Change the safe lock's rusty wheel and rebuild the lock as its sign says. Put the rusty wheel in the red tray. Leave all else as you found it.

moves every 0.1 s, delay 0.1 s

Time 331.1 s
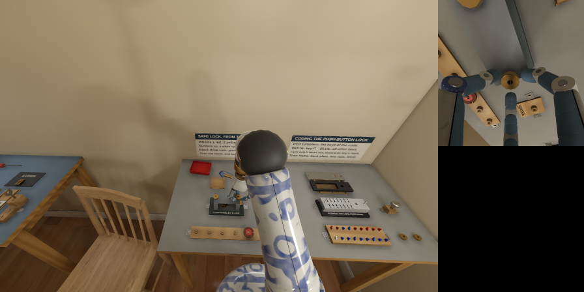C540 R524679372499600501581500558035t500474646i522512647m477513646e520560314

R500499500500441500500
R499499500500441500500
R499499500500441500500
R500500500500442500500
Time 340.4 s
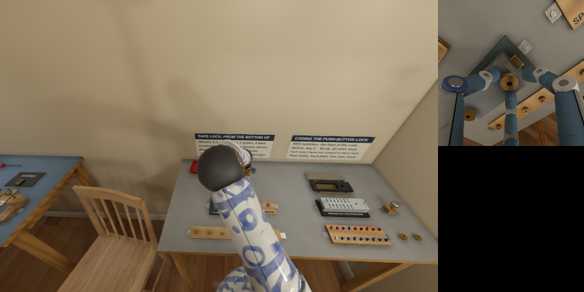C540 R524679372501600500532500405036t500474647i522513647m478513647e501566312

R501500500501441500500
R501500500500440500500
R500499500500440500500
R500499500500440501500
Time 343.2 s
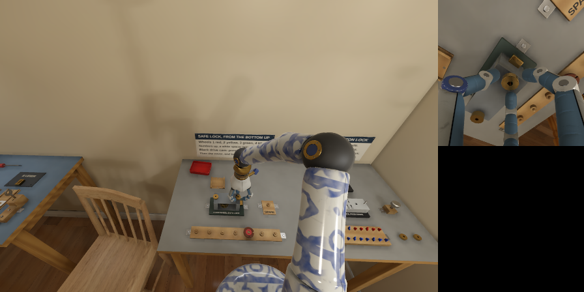C540 R524679372501600501508501400036t500474647i522513647m478513647e557565319

R500502500500485500500
R500501500500495500500
hold
hold
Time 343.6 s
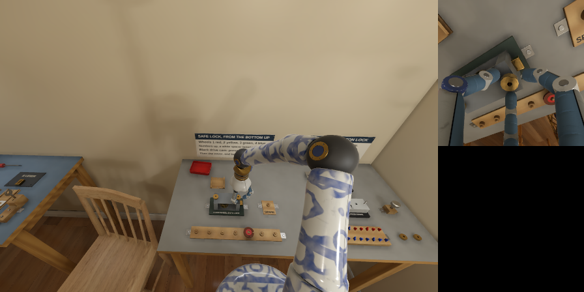C540 R524680372501600501545500411036t500474647i522513647m478513647e560567320

R500500500
R500501500499500500500
hold
hold
R500500500
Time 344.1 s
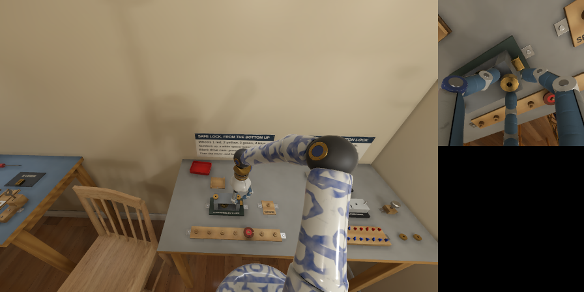C540 R524680372501600500545499411036t500474647i522513647m478513647e560567320

hold
Rt500503500i498499500m503498500
Rt500505500i496497500m505497500
R499500501t500505500
Rt500505500i496497500m505497500
Rt500505500i495498500m505497500
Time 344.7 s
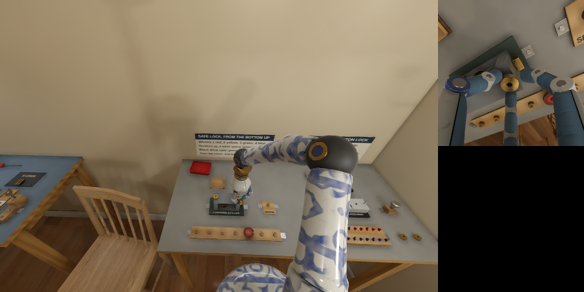C540 R524681372501600500545499411028t500478647i520511647m481511647e560567320

Rt500505500i495498500m501500500
Rt500501500i495498500
Rt500504498i496497498m506496497
Rt500511495i488492493m516490492
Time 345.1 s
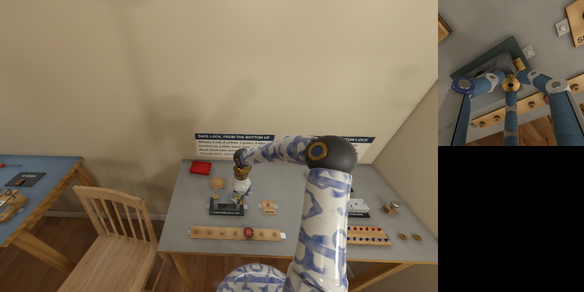C540 R524681372501600500545500411022t500482647i516510647m483511647e560567320

Rt500515492i483490489m521488488
R500499500500502500500m519488489
R500499500500513500500t500514493
R500499500500526500500i485491491
R500499500500541500500
R500499500500553500500
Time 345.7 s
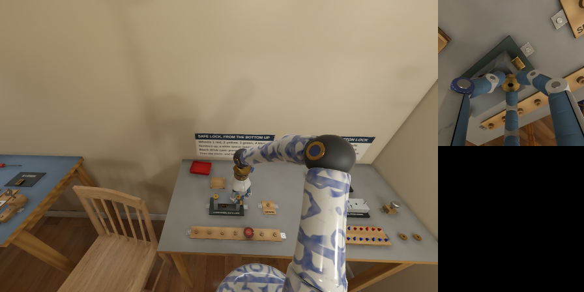C540 R524681372501600500527500404019t500483646i515508646m485510647e558566320

R500499500499558500500t500515493i483490490m518486489
R500499500499559500500t500517492i480489488m519485487
R500499500500559500500t500518490i478488486m521483485
R501499500500559500500t500519490i477487485m522483484
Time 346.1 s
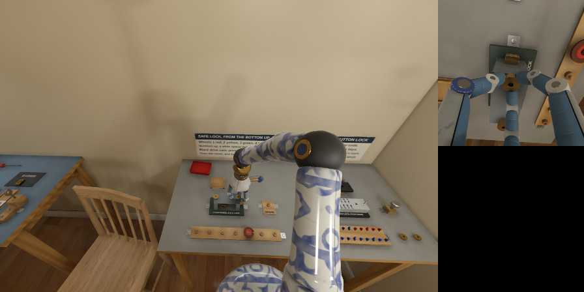C540 R524681372500600499458499409019t500483646i515508646m486510647e551563319

R501500500499560500500m522482484
R501499500499559500500
R501499500499559500500
R501500500499560500500
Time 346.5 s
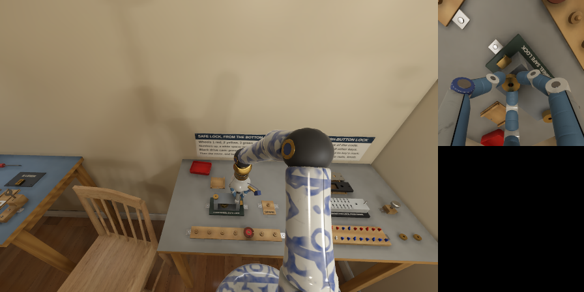C540 R524681372499600499401499485018t500483646i515509646m486510646e543561318

R501500500499560500500
R501500500500560500500
R501500500500560500500
R501500500499560500500i476488485m521482485
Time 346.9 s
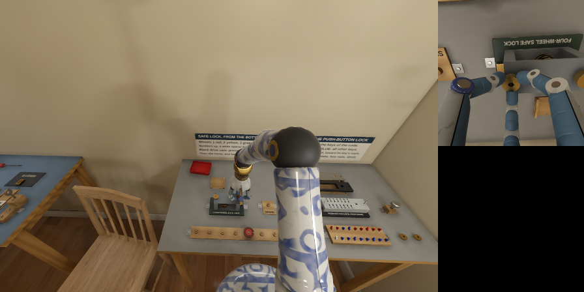C540 R524681372499600500425499566018t500483646i515508646m486510646e536559317

R501500500499560500500
R501500499499560500500
R501500499499559500500m520481485
R501500499499560500500e476502496
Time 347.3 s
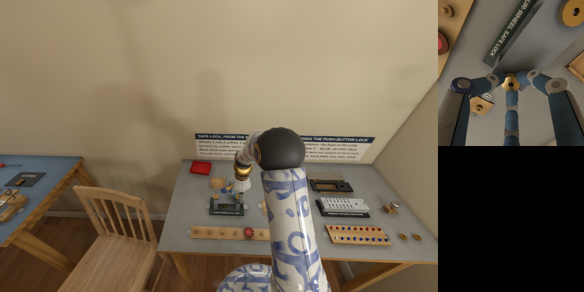C540 R524680372499600501504499600018t500483646i515508646m486510646e528559316

R501500499500559499500
R501500499500559499500
R501500499499560500500
R501500499499559500500
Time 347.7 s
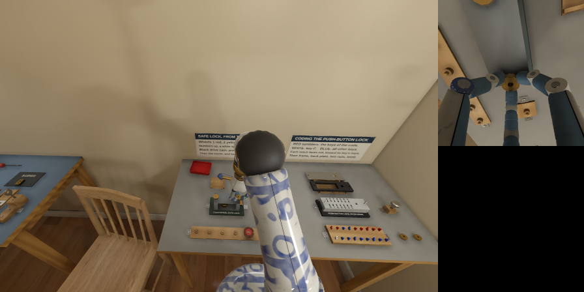C540 R524680373500600501580499561018t500483646i515508646m486509646e518560314

R501500499500559500500
R500500499500560500500
R500500499500559500500
R500501499499559499500
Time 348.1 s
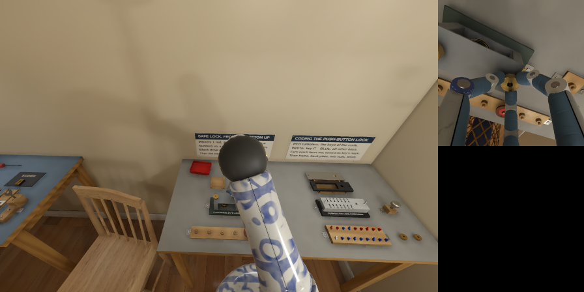C540 R524680373500600501597500477018t500482647i514508646m485509646e510563313

R500500499499559499500
R500501500500559500500
R500501500500559500500i478487485
R501500500499558500500
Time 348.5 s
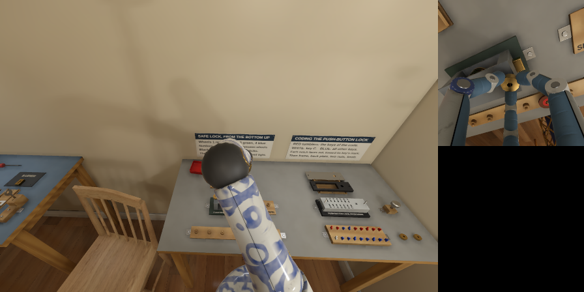C540 R524680372501600500545500411018t500482646i514508646m485508646e501567313

R501501500499548499500
R501501500500535499500
R500500500500518500500
R501500500500506500500
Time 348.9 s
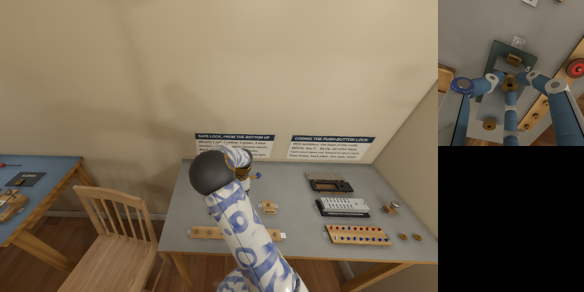C540 R524680372501600499477500403018t500482646i514508646m485508647e495571312

Rt500518491i482488488m518483487
Rt500515493i485490491m516485490
Rt500513494i488491493m513489492
Rt500504498i496497498m505496498
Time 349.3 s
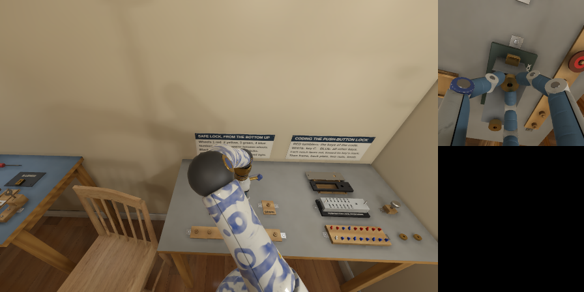C540 R524680372501600499471500404019t500482647i514508646m484508647e495571312

Rt500499500i501500500m501500500
Rt500499500i501501500m500501500
Rt500498500i501501500m499500500
Ri501501499m499500499
Rt500495500i505502500m495502499
Rt500495500i506503500m494503499
hold
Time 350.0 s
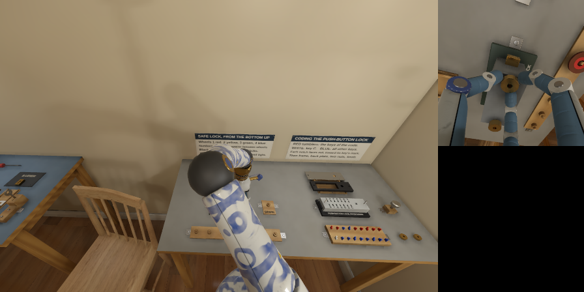C540 R524680372501600499472500404028t500477647i518511646m480511647e495571312

Rm498502500
hold
Ri501500500m501500500
R500499500500498500500
R500499500500488500500
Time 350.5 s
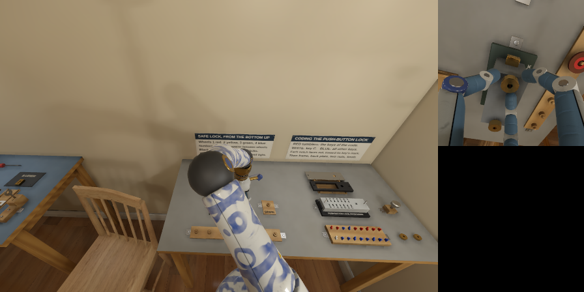C540 R524680372501600499472500404035t500475647i522513646m477513647e495571312

R500498500500475500500
R500498500500460500500
R500499500500448500500
R500499500500442500500
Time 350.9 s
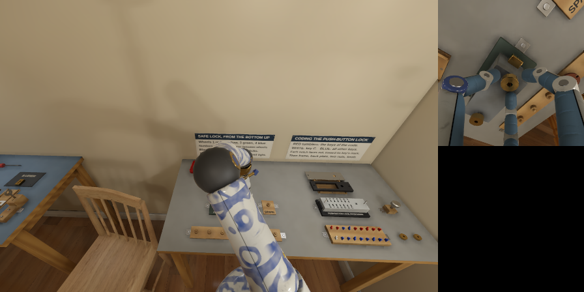C540 R524680372501600500516499401035t500474647i522513646m477513646e498569312

R500499500500441500500
R500499500501441501500
R500500500501442501500
R501500500500441500500
